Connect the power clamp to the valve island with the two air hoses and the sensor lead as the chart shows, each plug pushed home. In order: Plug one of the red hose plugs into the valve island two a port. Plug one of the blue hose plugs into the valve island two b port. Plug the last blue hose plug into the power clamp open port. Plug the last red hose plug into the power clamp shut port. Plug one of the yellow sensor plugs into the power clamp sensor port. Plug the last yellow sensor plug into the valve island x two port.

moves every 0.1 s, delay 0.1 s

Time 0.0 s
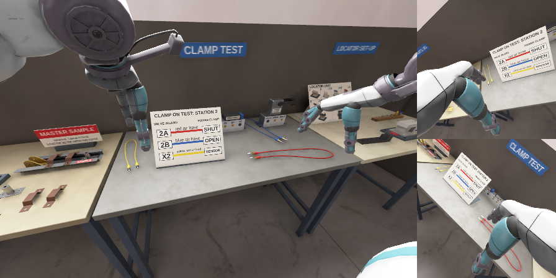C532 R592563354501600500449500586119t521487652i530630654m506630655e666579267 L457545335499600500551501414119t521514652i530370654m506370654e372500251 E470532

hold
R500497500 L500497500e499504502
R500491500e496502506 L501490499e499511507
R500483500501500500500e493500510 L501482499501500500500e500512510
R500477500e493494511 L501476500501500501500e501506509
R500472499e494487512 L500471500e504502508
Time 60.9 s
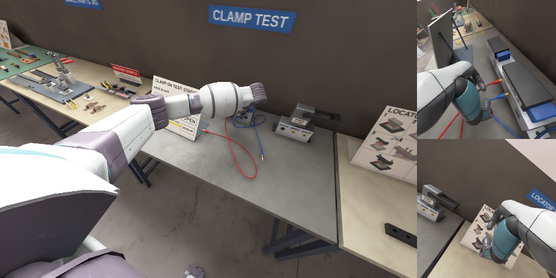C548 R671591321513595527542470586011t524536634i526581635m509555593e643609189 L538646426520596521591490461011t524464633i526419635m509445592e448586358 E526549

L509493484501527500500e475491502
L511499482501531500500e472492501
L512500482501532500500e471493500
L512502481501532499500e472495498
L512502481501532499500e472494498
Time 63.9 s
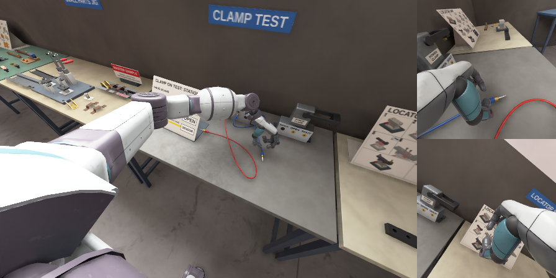C548 R671590321513595527542470586011t524536634i526581635m509555593e643609189 L572656376495593463401500514011t524464633i526419635m509445592e449584359 E526549

hold
L501500500
L501501500
hold
hold
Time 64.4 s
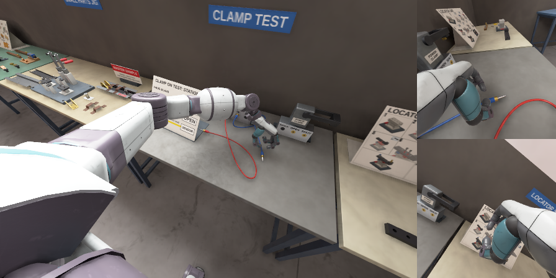C548 R671591321513595527542470586011t524536634i526581635m509555593e643609189 L572657376495593463401500514011t524464633i526419635m509445592e449585359 E526549

hold
L500513492
L500526484500501500500
L499528483
L500517491
L499510497
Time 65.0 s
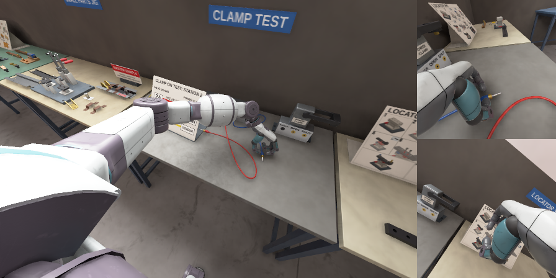C548 R671591321513595527542470586011t524536634i526581635m509555593e643610189 L572665371494593463401500515011t524464633i526419635m509445592e449589357 E526549

L499508499
L500504500
hold
hold
hold
hold
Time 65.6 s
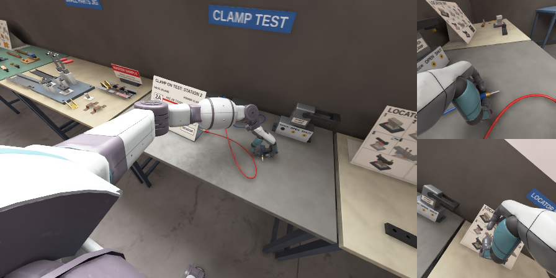C548 R671591321513595527542470586011t524536634i526581635m509555593e643609189 L572668371495593463401500514011t524464633i526419635m509445592e449591356 E526549

L500502500t500501501
L500504500
hold
Lt499501501
hold
hold
Lt499501502i500500501
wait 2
Lt498501502
hold
Lt499501501i500501500
Lt499497500i500504500
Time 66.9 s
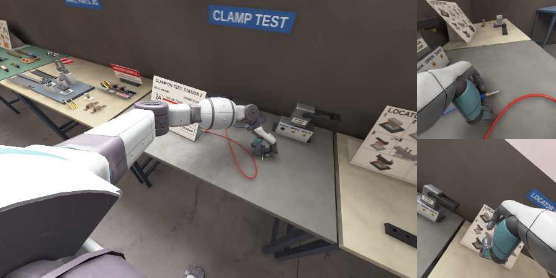C548 R671591321513595527542470586011t524536634i526581635m509555593e643610189 L573668371495593463401500514011t524464633i526420635m509445592e450591357 E526549

Lt499496500i500505500
Li501505500
Li501505500
Li501505500
Lt499498501i500505500
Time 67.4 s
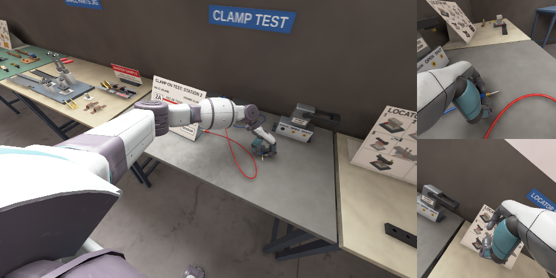C548 R671591321513595527542470586011t524536634i526581635m509555593e643609189 L572668371495593463401500514004t525460632i527427635m509445592e449591357 E526549

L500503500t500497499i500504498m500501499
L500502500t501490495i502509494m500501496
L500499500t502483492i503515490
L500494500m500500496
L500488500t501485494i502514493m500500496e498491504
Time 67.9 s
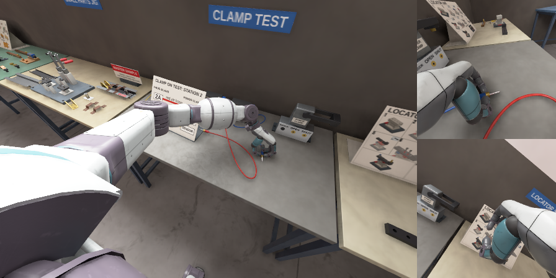C548 R671591321513595527542470586011t524536634i526581635m509555593e643609189 L572668370495593463401500514000t525458632i527430634m509446589e449591356 E526549

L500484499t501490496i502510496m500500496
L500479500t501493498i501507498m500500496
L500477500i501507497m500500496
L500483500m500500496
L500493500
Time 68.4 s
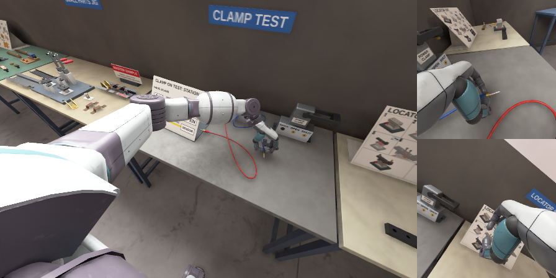C548 R671590321513595527542470586011t524536634i526581635m509555593e643609189 L572658371495593464401500514000t524458633i527430635m509446582e447586358 E526549

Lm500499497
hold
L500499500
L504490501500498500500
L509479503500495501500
